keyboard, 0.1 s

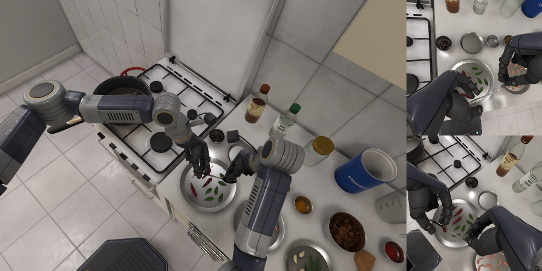R 130 634 221, -40 85 -35, 27 47 84, 0, tips 16 37 123, 23 51 125, 6 51 125, -10 43 56, -22 42 51. L 44 649 239, 19 61 -77, -42 -65 -63, 21, tips 15 -29 124, 23 -64 125, 6 -64 126, -10 -40 66, -21 -39 60. Camera 815, 7 87 49, 100 -8 0

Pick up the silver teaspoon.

L> x1
